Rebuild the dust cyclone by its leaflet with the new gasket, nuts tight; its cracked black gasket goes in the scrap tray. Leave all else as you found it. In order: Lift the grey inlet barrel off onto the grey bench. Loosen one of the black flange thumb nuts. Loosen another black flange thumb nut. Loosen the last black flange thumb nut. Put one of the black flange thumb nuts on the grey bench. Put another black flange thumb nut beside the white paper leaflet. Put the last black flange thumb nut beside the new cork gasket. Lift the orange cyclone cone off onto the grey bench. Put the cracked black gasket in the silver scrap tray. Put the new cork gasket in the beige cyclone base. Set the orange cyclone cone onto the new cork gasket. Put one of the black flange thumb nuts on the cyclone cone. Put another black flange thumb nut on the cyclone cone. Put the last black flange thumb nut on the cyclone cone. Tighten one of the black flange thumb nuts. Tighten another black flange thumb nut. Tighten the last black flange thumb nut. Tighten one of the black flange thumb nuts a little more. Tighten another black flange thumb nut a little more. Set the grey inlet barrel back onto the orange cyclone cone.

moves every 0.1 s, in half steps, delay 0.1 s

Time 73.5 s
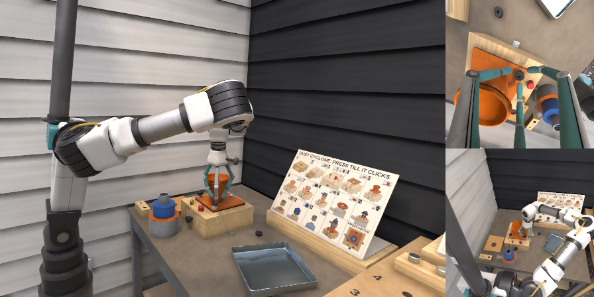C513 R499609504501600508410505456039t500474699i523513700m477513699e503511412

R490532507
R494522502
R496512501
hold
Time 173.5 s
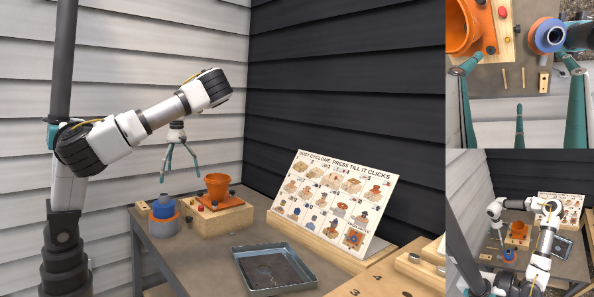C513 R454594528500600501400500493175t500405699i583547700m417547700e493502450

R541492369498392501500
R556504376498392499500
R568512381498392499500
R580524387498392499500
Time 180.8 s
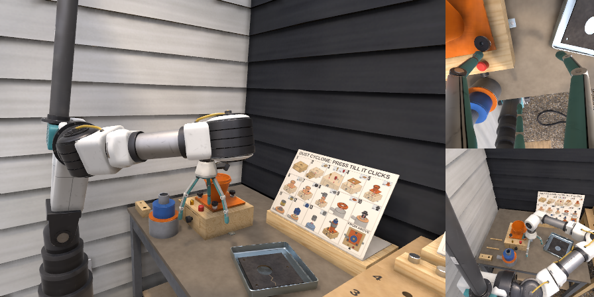C513 R489616482500600500491500400175t500404700i583547700m417547700e505527396

R524498524
R537498506
R551498488
R558498477
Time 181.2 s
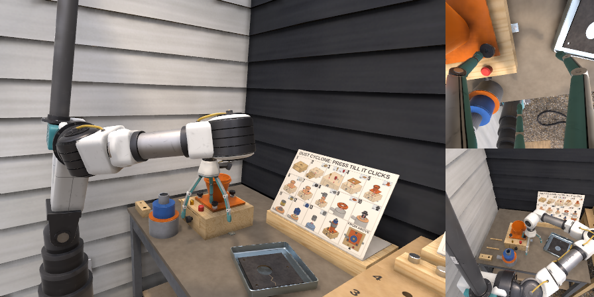C513 R492616485500600500492500400175t500404699i583547700m417547700e506528399

R548498465
R523498458t500511504
R487498470t500512505
R461498495t500510504
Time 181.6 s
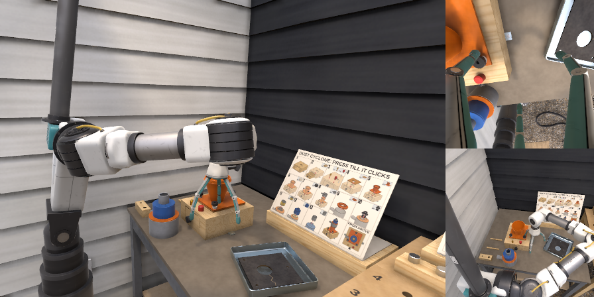C513 R500616481500600500491500400175t500400698i583547700m417547700e505529393

R446498515t500501500e504490522
R438498524t500496499
R450500535t500489497
R475498543t500486496
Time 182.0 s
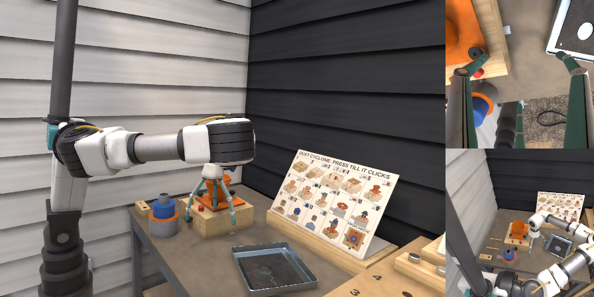C513 R494616480500600501490501401170t500416703i583547700m417547700e505528394

R507498531t500484495
R534498509t500488495
R548498486t500496498
R554498476t500504501
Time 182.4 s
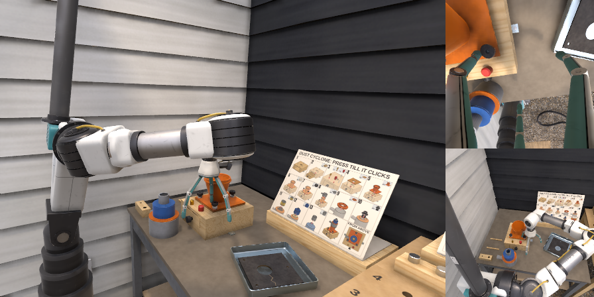C513 R492616485500600500491500400175t500399698i583547700m417547700e506528399

R541498467t500508503
R518500462t500511504
R486500473t500512504
R461498495
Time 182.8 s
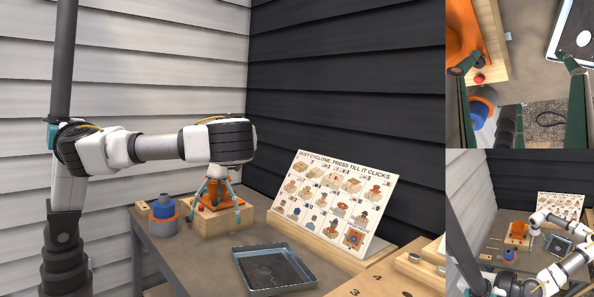C513 R500616481500600500491500400175t500402699i583547700m417547700e505529393

R444496514t500501501e504490520
R435498519t500497499
R442498517t500491498
Rt500488496
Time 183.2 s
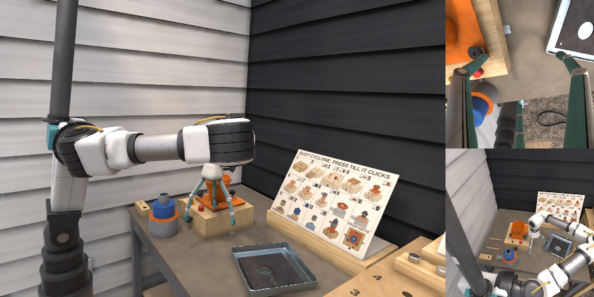C513 R493616480500600500490500400171t500414703i583547700m417547700e505528394

hold
Rt500499500
Rt500501501
hold
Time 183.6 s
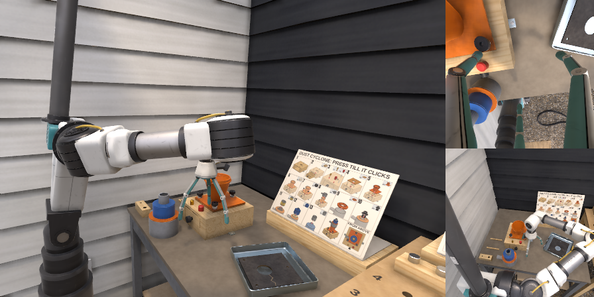C513 R489616482500600500491500400175t500403699i583547700m417547700e505528396

R499498504t500501500
R503498526
R510498543
R523498531
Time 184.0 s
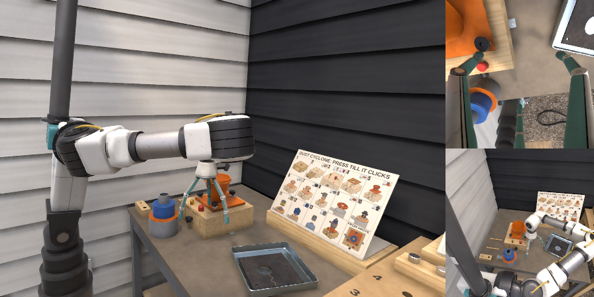C513 R489616482500600500491500400175t500404700i583547700m417547700e506528397

R538498503
R557498481
R564498469
R547498455t500506502
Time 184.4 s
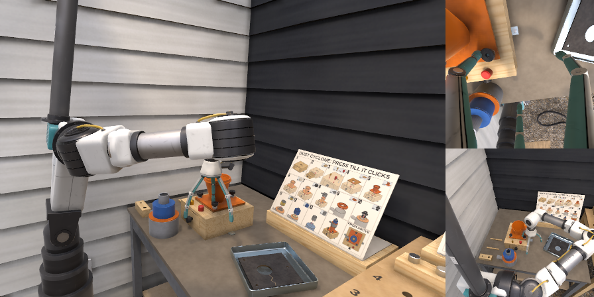C513 R494616485500600500492500400175t500399698i583547700m417547700e506528398

R513500444t500509503e485504442
R477498465
R456496498t500500499
R438498522t500498500
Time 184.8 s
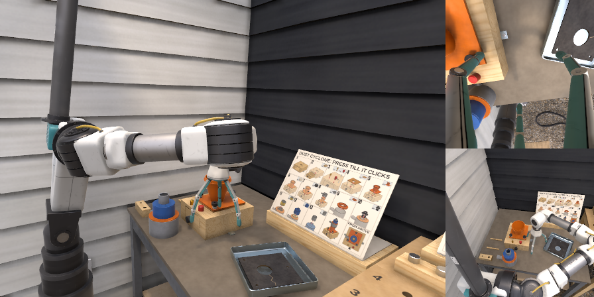C513 R499616478500600501491501400175t500406700i583547700m417547700e504529390

R430498533t500498500
R447498547t500492498
R481498556t500488496
R517498537
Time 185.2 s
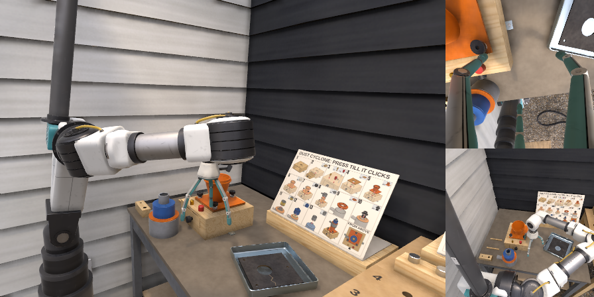C513 R490616481500600500491500400175t500409701i583547700m417547700e505528396

R539498505t500500499
R557496480t500502501
R564498469t500502501e492508457
R545498454t500505503
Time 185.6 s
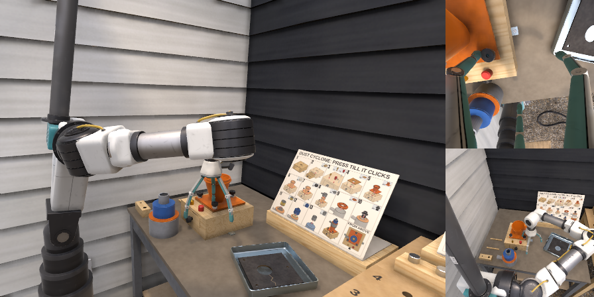C513 R494616485500600500491500400175t500400697i583547700m417547700e506528398

R514500446t500509503
R477498465
R455498496t500501500
R438498522t500498500
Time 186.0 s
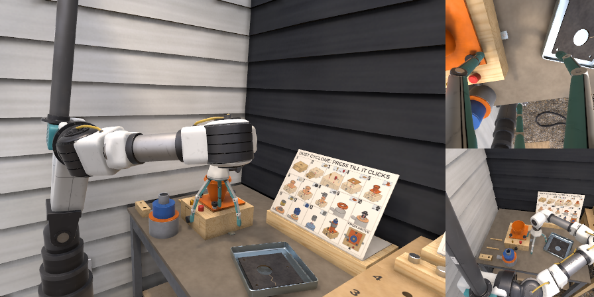C513 R499616478500600501491501400175t500406700i583547700m417547700e504529390

R429498529
R438498524t500493498
Rt500489496
Rt500496498
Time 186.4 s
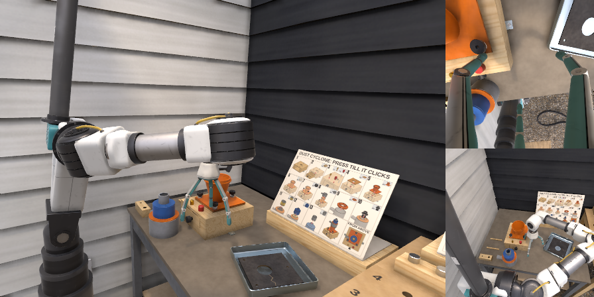C513 R490616481500600500491500400175t500407701i583547700m417547700e505528395

Rt500500499
hold
Rt500501501
R498496501
